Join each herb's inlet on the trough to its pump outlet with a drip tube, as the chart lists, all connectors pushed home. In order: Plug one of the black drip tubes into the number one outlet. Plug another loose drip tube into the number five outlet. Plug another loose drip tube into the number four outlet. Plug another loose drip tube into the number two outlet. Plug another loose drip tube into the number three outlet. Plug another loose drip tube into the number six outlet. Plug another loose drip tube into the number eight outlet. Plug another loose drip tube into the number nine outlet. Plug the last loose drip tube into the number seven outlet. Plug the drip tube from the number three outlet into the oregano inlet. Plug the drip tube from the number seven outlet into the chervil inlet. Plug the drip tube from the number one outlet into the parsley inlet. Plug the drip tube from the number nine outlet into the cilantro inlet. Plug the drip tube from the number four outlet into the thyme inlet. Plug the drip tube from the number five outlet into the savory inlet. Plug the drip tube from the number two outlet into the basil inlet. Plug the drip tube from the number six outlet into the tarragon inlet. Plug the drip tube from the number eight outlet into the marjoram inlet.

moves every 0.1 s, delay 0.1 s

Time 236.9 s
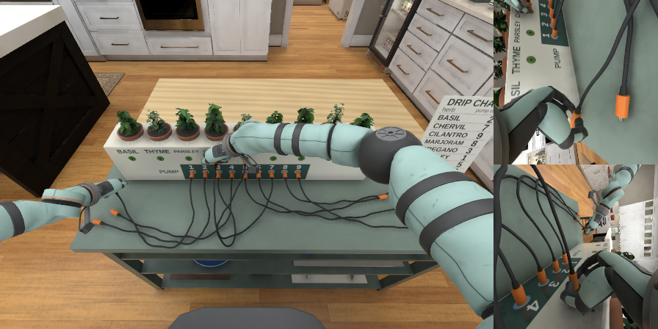C549 R476625363491585551402500483006t519527590i515552590m505538552e558558309 L398644349459579545425498434002t515471590i515450591m506462552e372564261 E500545

R521475479500508499500t499499500i500501501m500499503e515450504 L543484501496515498500
R532481476500510499500t497499500i500502501m500500505e533472499 L542486501497515498500
R542491480500512499500t496499501m500500505 L544485502497516498500
R550501486501513500500t497499501m500500505 L546484503496516498500
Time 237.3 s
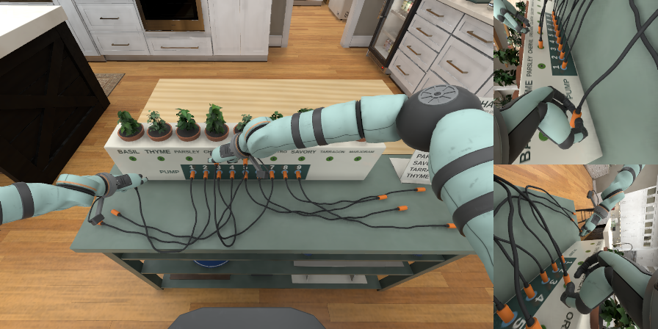C549 R489618355500585553400502497007t517526590i515554591m505537557e573546309 L417638351472582550411498454002t515471590i515451591m506462552e376556271 E500545

R553506489501513500500t498499501i499501501m500500504 L546484504496516498500
R553507490501514499500m500499504 L547484503496516498500
R552507489501514499500 L546484502496516498500
R551507489501513499500 L545485503496516498500
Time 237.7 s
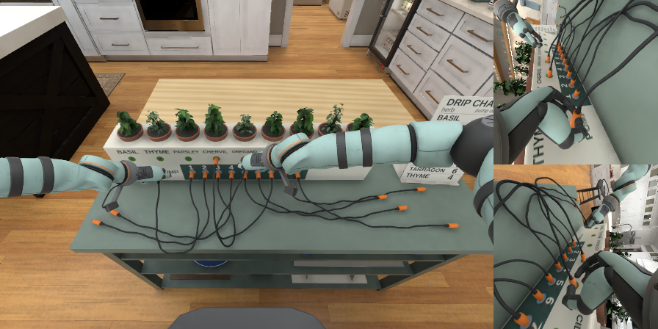C549 R512621351511584553402502518008t515525591i515554592m505536561e593554301 L437632352486585550403498477002t515471590i515451591m506462552e384545284 E500545

R552507490501513499500 L545486506496516498500
R553508490501513499500 L540488510496515499500
R552508490501513499500e531504475 L526494513497511499500
R551507489501513499500e528501475 L512499514498506499500t501487493i503514492
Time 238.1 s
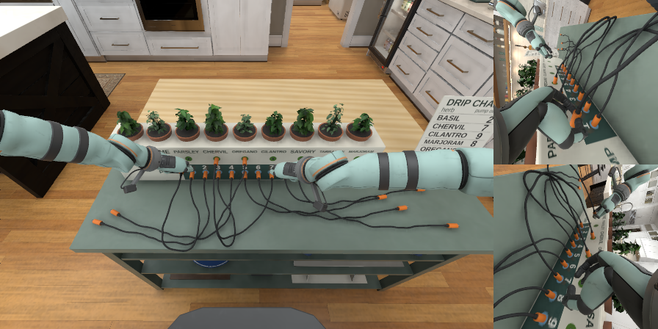C549 R535625347522583551407502536008t515525591i514555592m505536562e609558290 L453628357499588547400500498002t515471590i515451591m506462552e401534298 E500545

R550507489501513498500e526501474 L503500507499502500500t501491496i502510495
R550507489502513498500e524501473 L500499501t500493497i501508496
R550506489502513499500 Lt500494497i501507496
R551507490501513499500
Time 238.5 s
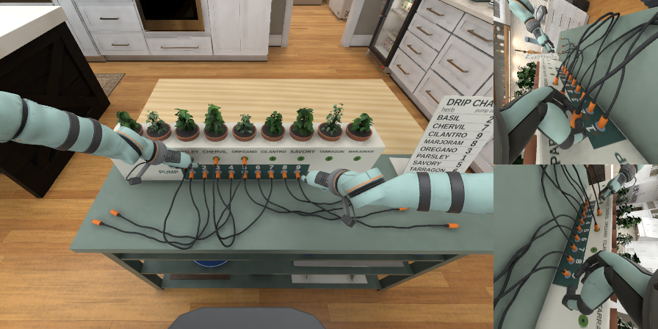C549 R558628342533582547416502554008t515525591i514555592m505536562e621557278 L454628359500589546400500500002t515472590i515451591m506462552e405534300 E500545

R551508490501513499500
R551507490501513499500
R551507490501513498500
R551507490501513498500
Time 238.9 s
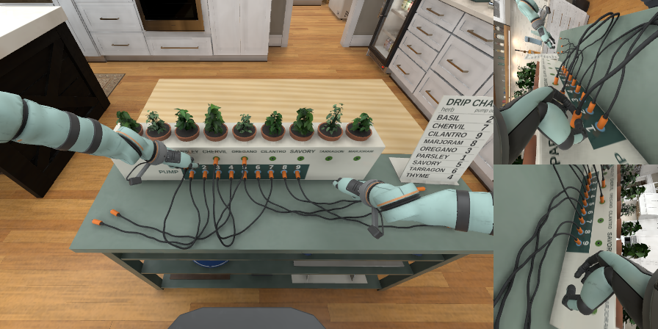C549 R580632338543581541428503570008t515525591i514555592m505536562e628556265 L454629359500589546400500500003t514472590i515451591m506462552e405534300 E500545

R551507489501514499500e509491481
R551506489501514499500
R551506490501513499500
R551507490501513499500
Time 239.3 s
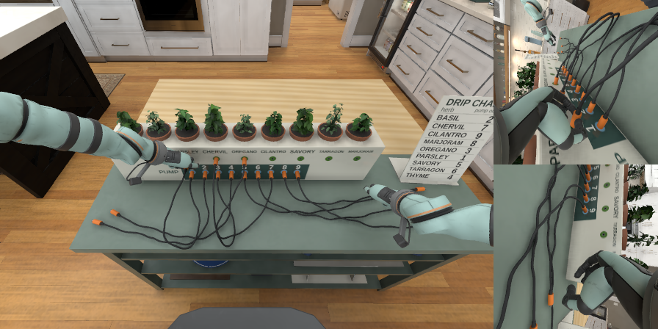C549 R604636333551580532444502583008t515525591i514555592m505536562e632552257 L454629359500589546400500500003t514472590i515451591m506462552e405534300 E500545

R551507490501513498500
R550507489501513498500
R550506489502513499500
R550506489502513499500
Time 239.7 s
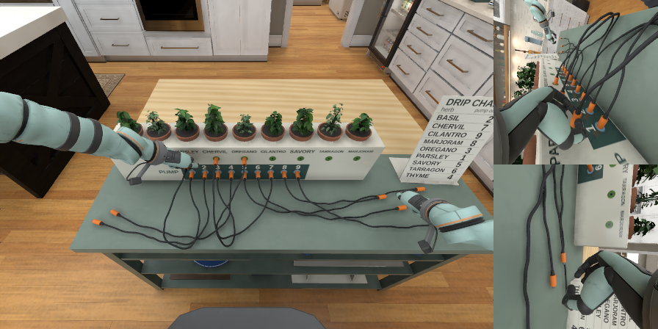C549 R627640329558579523461501592008t515525591i514555592m505536562e633551251 L454629359499589546400500500003t514472590i515451591m506462552e405534300 E500545

R551506490501513499500
R551507490501513499500e500502500
R550508490501513498500e500506500
R546508490501513498500e500510499
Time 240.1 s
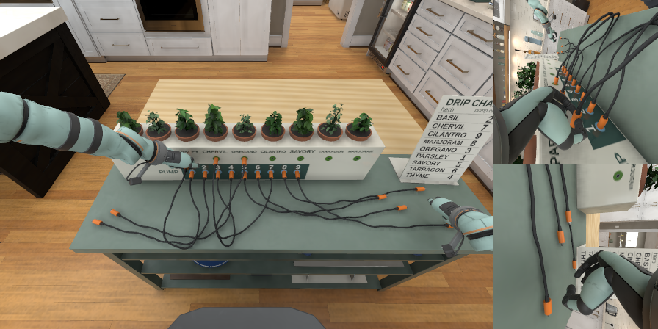C549 R650643324562577512480500598008t515525591i514555592m505536562e634552249 L454628359499589547400500500003t514472590i515451591m506462552e405534300 E500545

R532510492501509499500e499512501
R517509496501505499500e498510504
R506505498
R500500499500501499500
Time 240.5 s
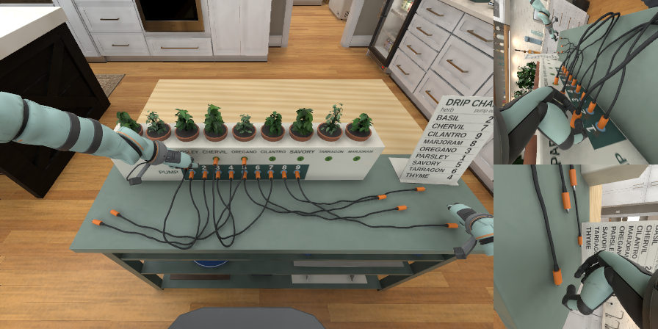C549 R659648322564577507489499599008t515525591i514555592m505536562e633556249 L454629359499589546400499500003t514472590i515451591m506462552e405534300 E500545

hold
R499498499500500500500
hold
R499498499
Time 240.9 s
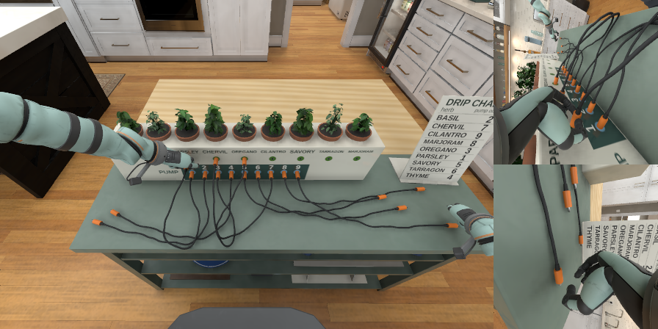C549 R660648322564577507490500599008t515525591i514555592m505536562e633556249 L454629359499589546400499500003t514472590i515451591m506462552e405534300 E500545

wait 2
R498498500 L498499499
R497497501 L497500498
hold
L499499499
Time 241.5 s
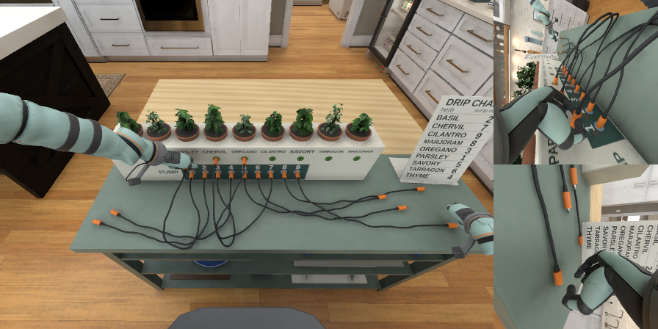C549 R659648323564577507490500599008t515525591i514555592m505536562e633556250 L453629359499589546400500500003t514472590i515451591m506462552e405534300 E500545

hold
hold
R497504499500504500500 L500497501
R496510500500509500500 L501496503
R497513500500509500500 L501496503
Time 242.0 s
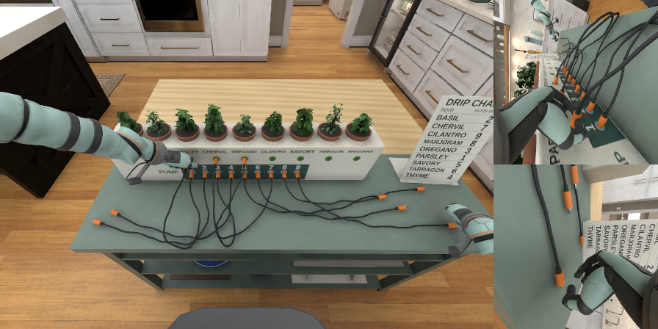C549 R659650323564577504494500600008t515525591i514555592m505536562e633557250 L454629360499589547400500500003t514472590i515451591m506462552e405534301 E500545

R498515500500507500500 L500498504
R498512499500504500500 L500499504
R498507499t500503500i501497500 L500499503501501500500
R499502499t500505500i501495500 L499499502503504500500t501492497i502508495
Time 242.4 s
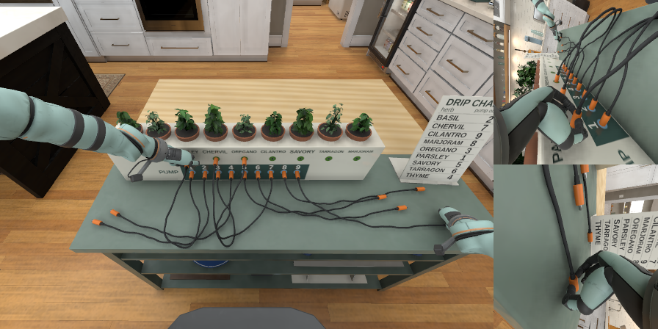C549 R658656323564577498503500600008t514525590i515554592m505536562e631564253 L454628362500588547400499500003t515472590i515451591m506462552e407534302 E500545

R499501499 L499500503504507499500t501490496i502510494
Ri500495500 L499500503503505499500t501489495i502511493
Rt500500498i500497498 L500499502501502500500t501487494i503512492
Rt501507495i502490494m500500498 L500499501t500485493i502514491
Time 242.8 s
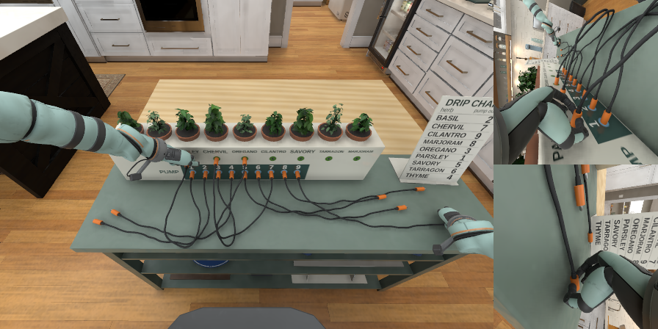C549 R658656323564577498503500600004t514528591i515551592m506536562e631564254 L454629363504587550400500507002t516472590i517451590m506462552e407535302 E500545

R500501499500500500500t502514491i503485490m500500497 Lt501484492i502515491
Rt502515492i503485491
Rt502516492i503484491m500500497 Li503515490
Rm500500497
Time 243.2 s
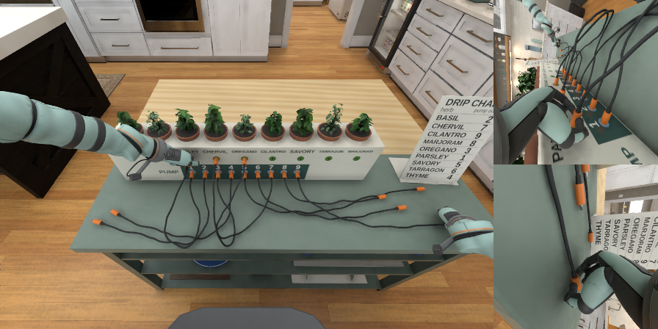C549 R658656323564577498503499600002t514529589i516550590m506536559e631564254 L454629363504587550400500507002t516472590i515451591m506462552e407536302 E500545

L499498501
Rm500500497 L499497501
L499497502500501500500
L499497504500502500500
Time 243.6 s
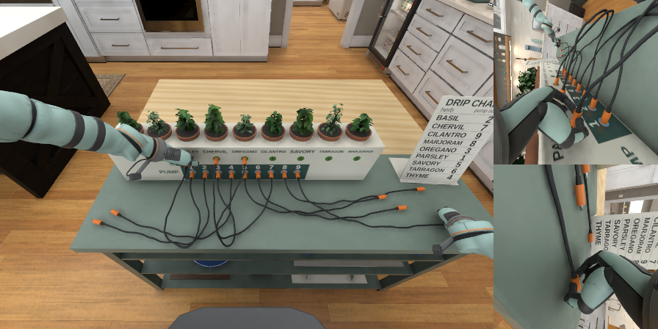C549 R658656323564577498503499600002t514529589i515550591m506536555e631564254 L454629363504587550400500508002t517471590i516451591m506462552e407535302 E500545

Rm500501498 L500497505501503500500
L500498506501504500500e503504502
L499499506500503500500e502506502
L499499507500502500500
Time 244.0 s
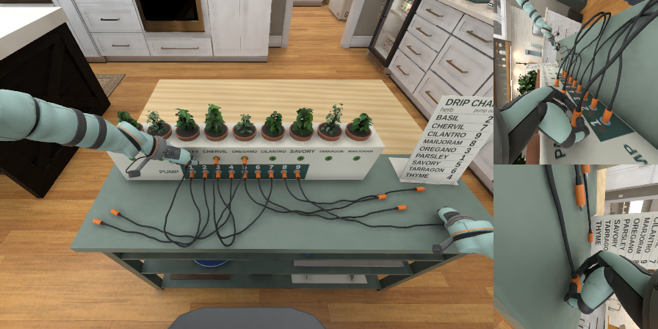C549 R658656323564577498503499600002t514529589i515550591m506537553e631564254 L454628364507587550401500513002t518471589i516451591m506462552e408536303 E500545

L499498507
hold
hold
Lt498485492
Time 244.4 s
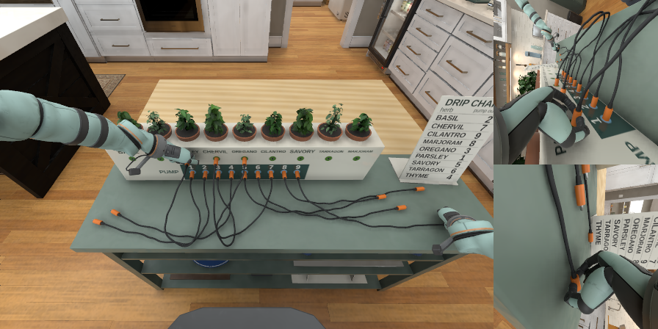C549 R658656323564577498503499600003t514529590i515550591m506537553e631564254 L454628365507586550401500514002t518471589i516451591m506462552e409537303 E500545

hold
hold
L499498503
L499498504
hold
L499498505
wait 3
R496489501499498500500 L499498503t498490496i501511494
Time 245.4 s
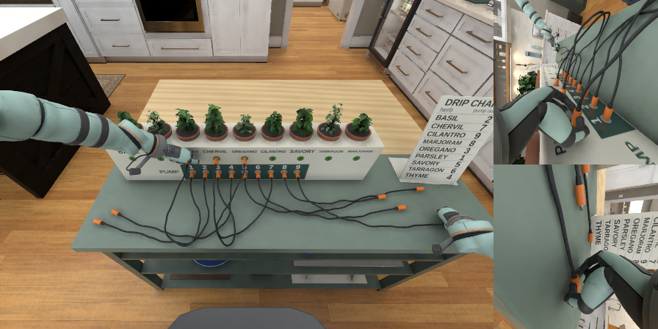C549 R658656323564577498503499600003t514529590i515550591m506537553e631564255 L454628366507586550401500514002t518471589i516451591m506462552e409537304 E500545

R490478502499496500500 L499498501t499498499i500503499
R475475505499491501500 Lt500501500i500499500
R460478508499486502500 L499496500t500501500
R452484510499483502500 L499488496500499500500t500502500i501498500
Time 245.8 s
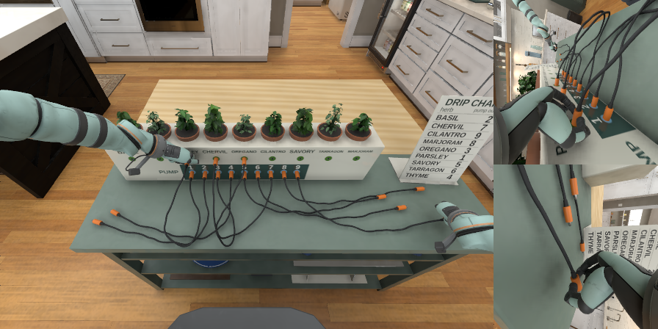C549 R650648325563577504493501600002t514529589i516549591m506537553e632558252 L454628365507586550401500514004t519473590i516450591m506462552e408537303 E500545

R449488510498483502500 L498478490501496500500t500499500i501501500
R449489509498483502500e498494509 L495470484501490501500t499501500i500498500m500500501
R449489509499483502500 L489468479502485501500t498501500i499497500m500501505
R448490510499483502500 L479482478502483501500t497502500m500500506
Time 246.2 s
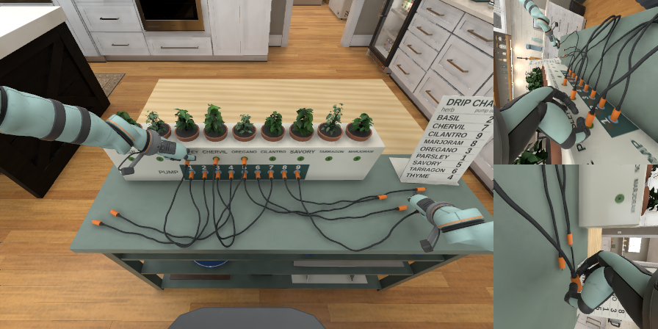C549 R625643330558579519465503594002t514529589i516549591m506537553e632554254 L451617359499585552400499500005t518473590i516448591m506463554e399526295 E500545

R448490511498483502500 L469499479502483500500m500500505
R449490511498483502500 L464512482502483501500t498501501i499499501m499500505
R448490511498483502500t503513493i503486491m500501499 L463518485503483501500t499501501
R449490510499483502500t502511495i502488493 L464520485503483501500i499500500m500500503
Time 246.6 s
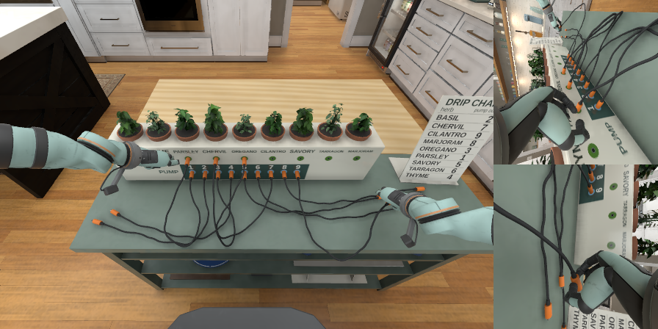C549 R603639336549581531442504581002t514529589i515549591m506538553e631555259 L437620351483583553404498474008t515475590i515446592m505463561e382537282 E500545

R450490510499484502500t502510496i502489494e492500520 L464519485503482501500
R451490510498484502500t502507497i501491495 L465519485503482501500m500500501
R451490510498483502500i500492496 L465519485503483501500
R450491510498483502500t502506498i502493497 L465520485503483502500e490518480
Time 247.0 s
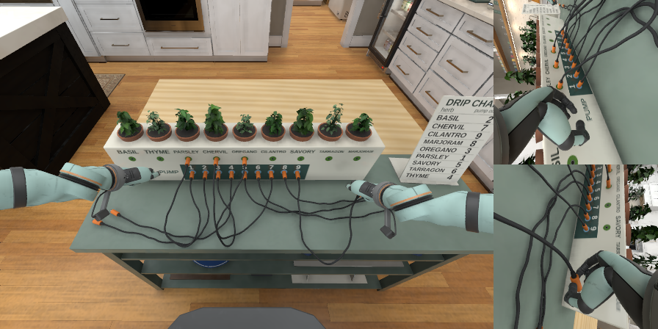C549 R581636341538583540423505564003t515529590i515549591m506538552e626555269 L421629345468581549414498449008t515476591i515446591m505463562e373550269 E500545

R450491510498484502500t501507497i501492496 L465520485503482502500
R450490510498484503500 L465519486503482501500
R450490510499483503500t501506497i501493496 L466520485503483501500
R451490510499483502500t501508496i502491495e475491532 L467521485503483502500
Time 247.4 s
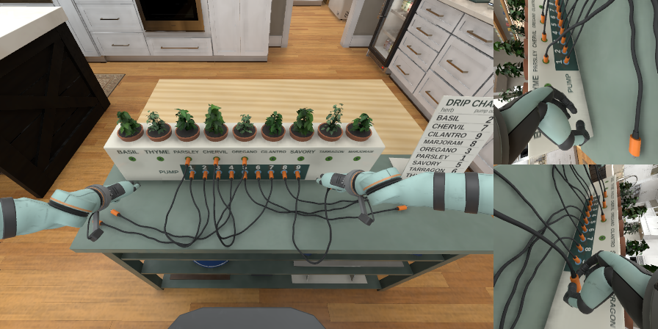C549 R558632346525585546410503543003t515528590i515549591m506538552e619554281 L405639339455579542431499428008t515476591i515446591m505463562e370556261 E500545

R451490510498484502500t501507497i502492496 L469521486503483502500
R451490510498484502500t501508496i502491495 L478518490502487501500
R451490510498483502500t501510496i501490494 L489514494501492501500
R452492512498483502500t501512495i501488493 L496508497
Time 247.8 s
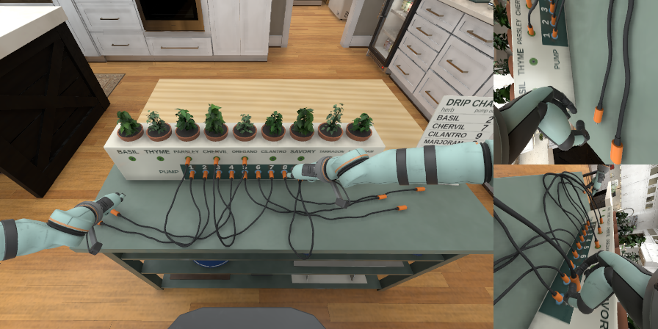C549 R535629351511587548402502519003t515528590i516549591m506538552e605548295 L395647335446577535446500416008t515476591i515446591m505463562e370563258 E500545

R456494516498485502500t502514494i503487492
R471497517499489502500t502515492i503485490
R487499516500494501500t503515491
R496500509500497500500t502514493i503486491
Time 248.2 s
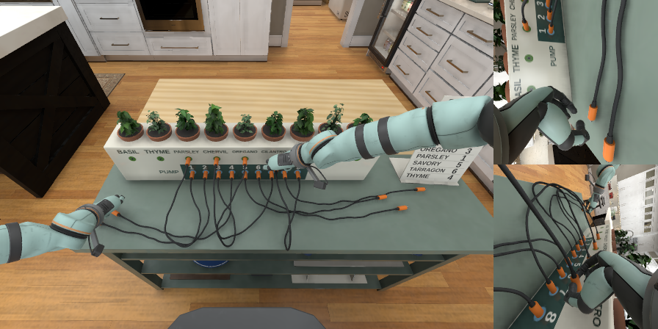C549 R522628358501588548400500501002t515529589i515549591m506538552e586539305 L394648334445577534447500415008t515476591i515446591m505463562e371563258 E500545

Rt502511495i502489493
Rt501507497i501492495
Rt501505498i500493496
hold
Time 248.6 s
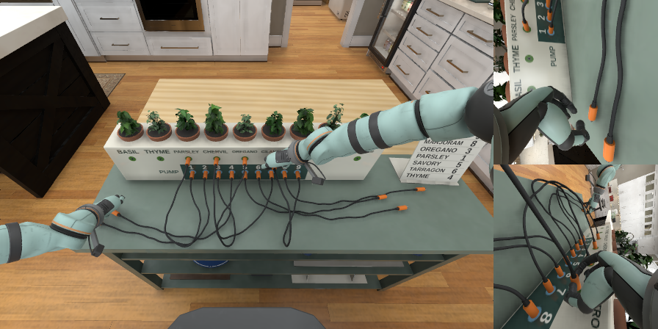C549 R521628359500588547400500500003t515528590i516549591m506538552e584538306 L394648334445576534447500415008t515476591i515446591m505463562e370563258 E500545

Rt501506498
R502499499 L501498500
R503499498 L502498500
R502499498 L502498499
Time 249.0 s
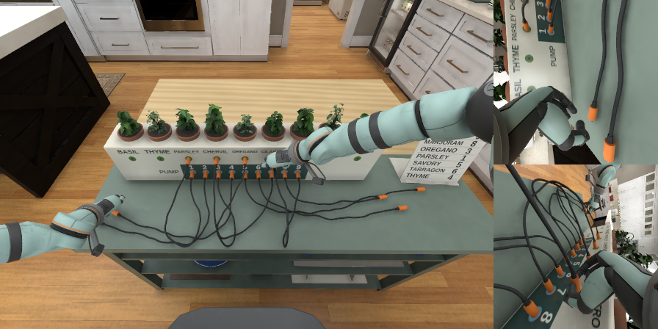C549 R522628359500588547400500501003t515528590i515549591m506538552e585538306 L394648335445576534447500415008t515476591i515446591m505463562e371564258 E500545

hold
hold
R499498501 L502504498500497500500
R498498503 L503510498500495500500
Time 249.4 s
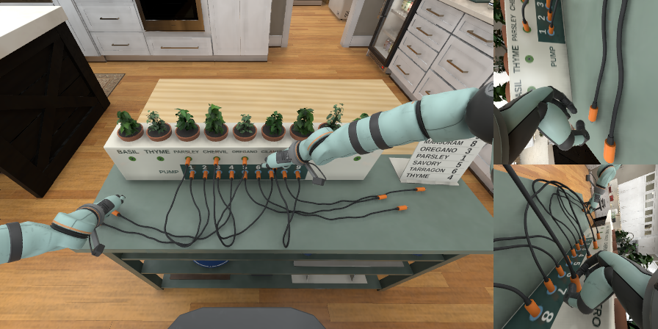C549 R522628360500588547400500501003t515528590i515549591m506538552e584538306 L395649334445577533448500414008t515476591i515446591m505463562e371565258 E500545

R499498503 L503514499500495500500e506514507
R500498503 L503515499500495500500e506514506
R501498504 L502511499e505512504
R501499504501499500500 L501507499t499498500i500503500e503507502
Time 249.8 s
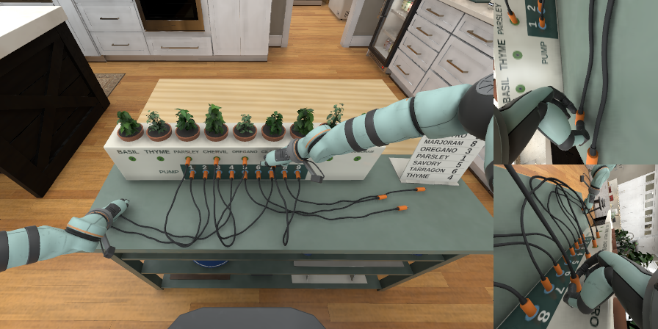C549 R521628361500588547400500501003t515528590i515549591m506538552e581537306 L395656334443577529454500411008t515476591i515446591m505463562e373570260 E500545

R501499502503495500500 L501503499t500495500i501505500
R502500502504492500500t501509496i502492496
R501501502503494501500t501511495i502490494 Li501505500
Rt501512494i502489493 Lt500503500i500501500
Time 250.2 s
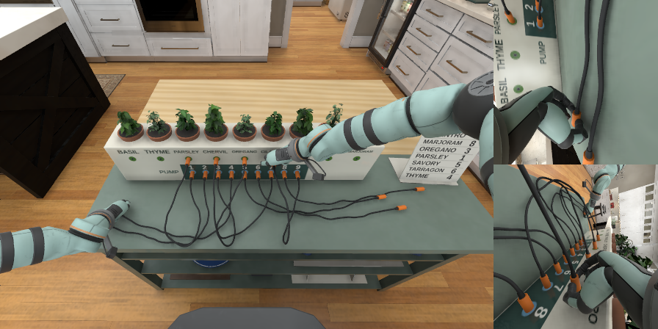C549 R521629363496586551400500492003t516528589i516549591m506538552e580538307 L395656335443576530454500411004t514472591i515448592m505463562e373571261 E500545

Rt501514493i502487492 Lt501496497i501506497m500500499
Rt501515492i503486491 Lt502489494i503512493m500500497
Rt501515492i503485490 Lt503484491i504516491
Li502515492m500500497
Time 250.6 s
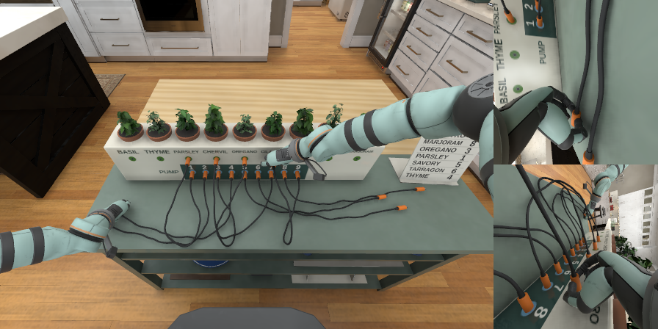C549 R521629363495586551400500492002t516529589i515549591m506538552e581538307 L395656335443576530454501411002t515471589i517449590m505463560e373571261 E500545

Lt502485492i502516492m500500497
R501498502500499500500
R501498504500496500500 Lm500500497
R501498506500494500500
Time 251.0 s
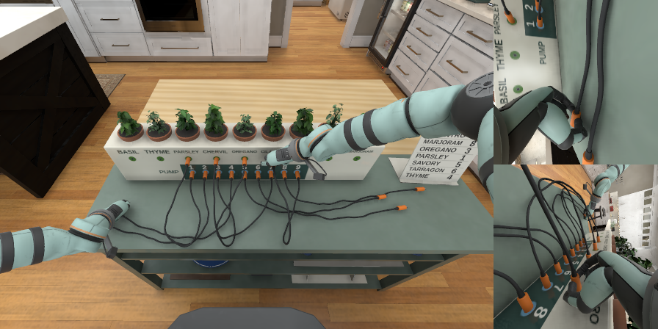C549 R521629363494586551401499489002t517529589i515549591m506538552e579537308 L395656335443577530454500411002t514471590i515450591m505463556e373571261 E500545

R500498506500494499500 L499502499500500500500
R500498507500496499500 Li503516491m500500498
R500498507500498500500
R501498507
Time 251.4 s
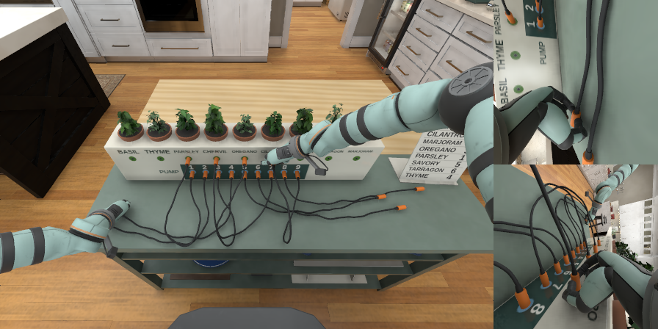C549 R521629365491586550402500482002t519529588i515549590m506538552e575536309 L395656335443576530454501411002t514471590i516450591m505463554e373571261 E500545

Rt497514494 Lm500499499
R501499505
hold
hold
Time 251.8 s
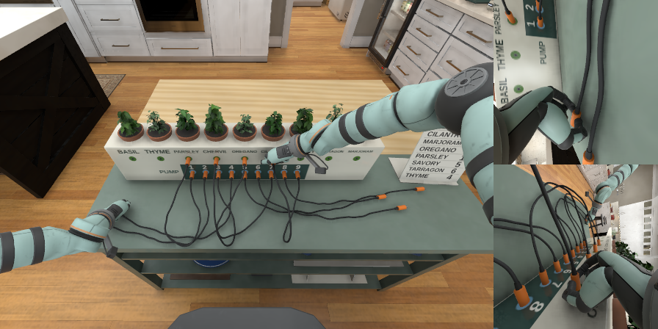C549 R521629366491586550402500482002t518529589i515549590m506538552e574537309 L395656335443576530454501411002t514471590i516450591m505462553e373571261 E500545

hold
R500498501t498509497i502490495 L501492499499502500500
R500498500t499501499i500498499 L503482500498505500500
R501498500t500499500i500501500 L509476505498511499500t502486492i502514491m500500499
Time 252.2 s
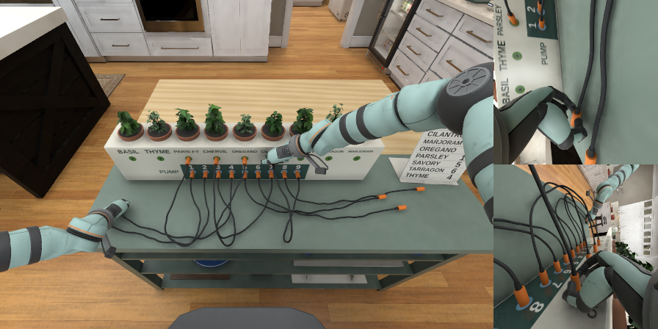C549 R521629365491586550402500482003t518529589i515549591m506538552e575536309 L396652335444577531451500413002t514471590i516450591m505462553e372568260 E500545

R501497499t500499500i500501500 L515476508497516498500t502491495i501510494
R501489494501502500500t500499500i500502500 L519477510497518498500
R504480488501505500500t500501500i500499500 L522479511497519498500t502489494i502511493
R514477482501510500500t500499500i500501500 L523482511497519498500t502487493i503513492
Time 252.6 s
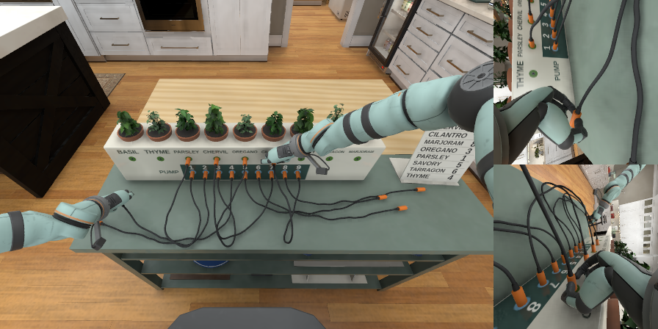C549 R522624362493585552401500486005t518527589i515551591m506538552e580533306 L404644339456580541430498429002t515471589i516451591m505462552e372559262 E500545

R525480480501515500500t498498500i499502500m500499504 L524482511497519497500t502485492i502514491
R535491484501518499500t497498501i499503501m500499505 L524483512496519497500i502515491
R541504490501518499500t497498501m500498507 L524484513496518498500
R543511495502519499500m500499506 L524484513497518498500t503485492i502515490
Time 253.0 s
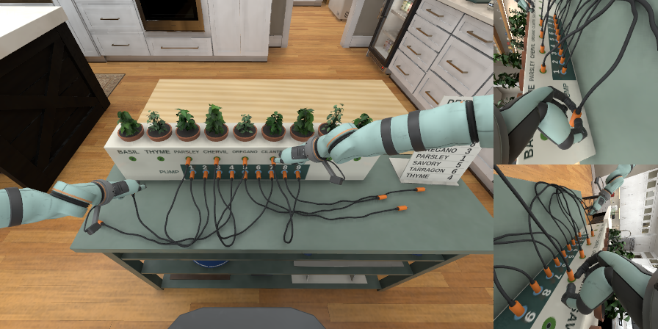C549 R536621356508584553401502511007t516525590i515553592m506537557e603539296 L415637345471583547413497451001t514471589i516451591m505462552e374551270 E500545

R543512496502519499500i500501500m500500505 L523484513497518498500
R543511496502519499500 L523484513496518497500
R543512495503519499500 L522484513496518497500
R542512495503518499500 L521486516496519498500
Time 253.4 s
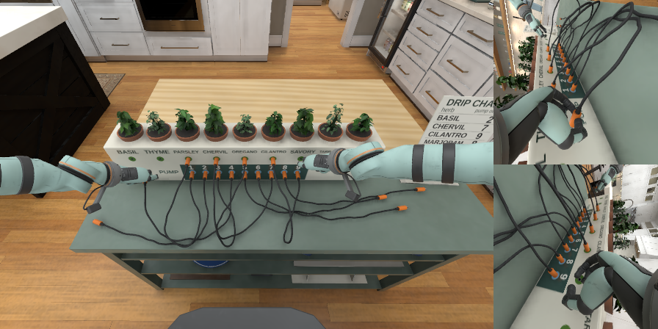C549 R553625355522583551407503536008t515525590i515554592m506537562e614549287 L424632350486586549403499474002t515471589i515451591m505462552e380543278 E500545

R542512495502518499500e514512482 L518489518497518499500t503487493i503513492
R542512496502519499500 L512494517497513499500t503486492i503514491e521499521
R542512496502519498500 L506500514498507499500t502487493i503512492e513507513
R542512495502519498500 L502501507t501489495i502511494e508507509
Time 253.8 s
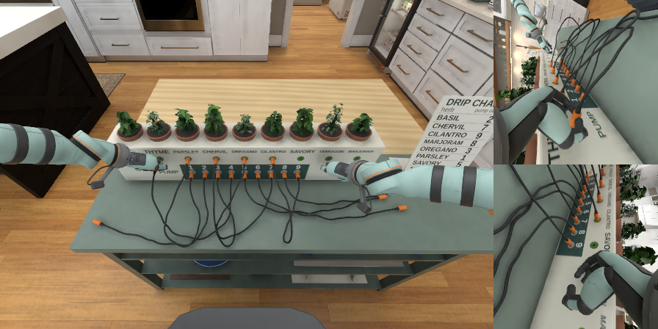C549 R574632353539581544423503564008t515525590i515554592m506537562e621557276 L431629359499589546400500498002t515471589i515451591m505462552e391538291 E500545

R541512494502519498500 Lt502487493i503512492
R542511495502519498500 Lt501488494i502511493
R542511495502519499500 Lt501493497i502508496
R542512495502519499500 Lt501495498i500506497
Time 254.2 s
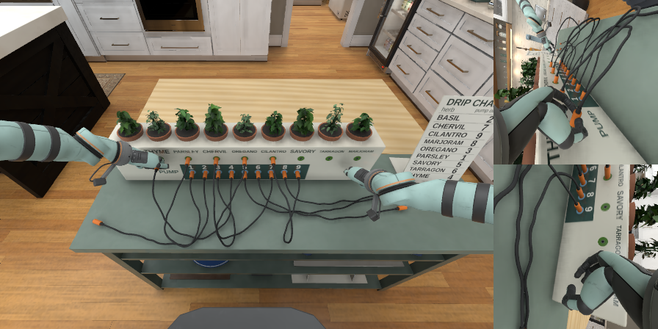C549 R593638351552579533445502583008t515525590i515554592m506537562e625561270 L431629359499588547400500498001t514471589i520451591m505462552e392538291 E500545

R541512496502518498500 Li497506496
R541513496502518498500
R538514495502518498500
R527513496502514499500e496510502
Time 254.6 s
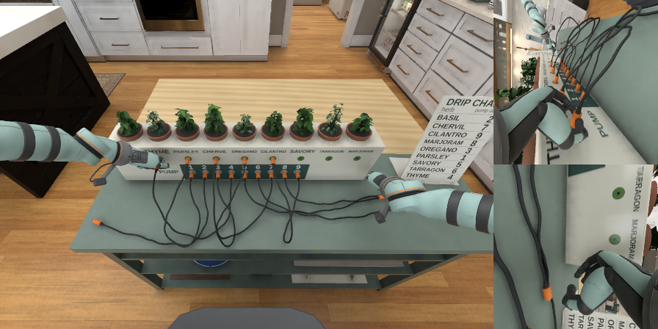C549 R612644349561577519470500595008t515525590i515554592m506537562e625566267 L431629359499588547400500498003t515472590i515451591m505462552e392538291 E500545

R514511498501508499500
R506506499
R501502499500501500500 L499499499
hold
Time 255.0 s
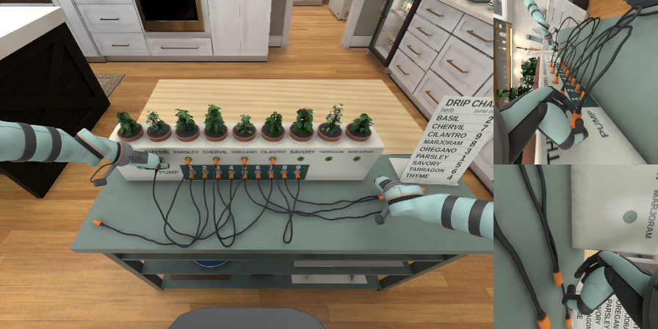C549 R616648348562577515477500597008t515525590i515554592m506537562e624568268 L431629359499589547400500498003t515472590i515451591m505462552e392538291 E500545

R499498499
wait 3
R499498500
hold
hold
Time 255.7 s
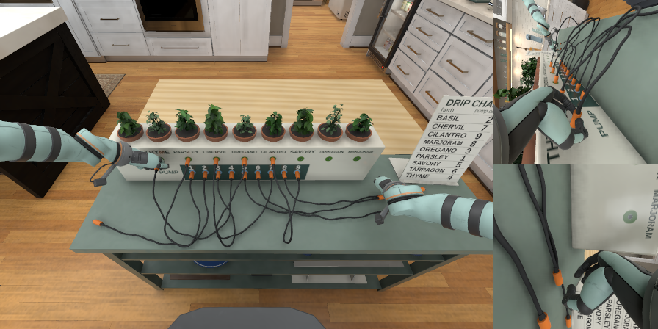C549 R616648348562577515477500597008t515525590i515554592m506537562e624568268 L431629360499588547400500498003t515472590i515451591m505462552e392538291 E500545

hold
R498503498500501500500 L502497501
R497509498500502500500 L504496502
R497514499500502500500 L503496503
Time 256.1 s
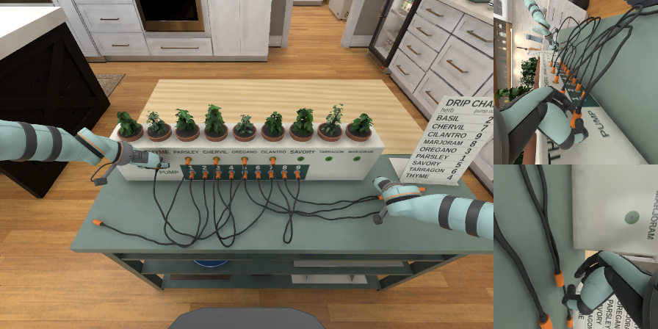C549 R615650348562577514479500598008t515525590i515554592m506537562e623570269 L432629360499589547400500498003t515472590i515451591m505462552e392538292 E500545

R498516499500502499500 L500497504
R499512499 L500498504
R499507499t499503500i500497500 L500499503500501500500
R499503498t499505500i500495500 L498499502501507500500
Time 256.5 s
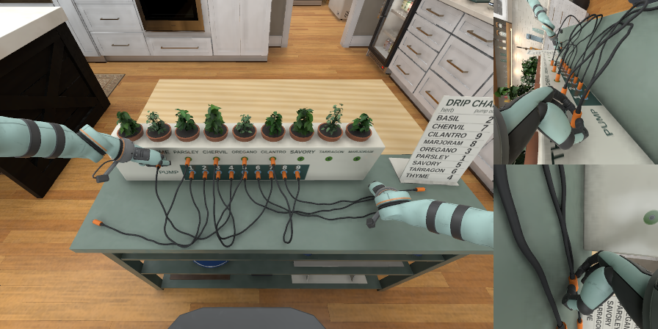C549 R615656348563576513480500598008t514525590i515554592m506537562e621575270 L432628362499589546400500498003t516472590i515451591m505462552e394538293 E500545

L497500502502513500500t499491496i501507496
Rt501498500i501495500 L498500502501510500500t500490495i502509495
Rt501497500i501494499 Lt500488495i502511494
R501501499i501494499 Lt500487494i502512493
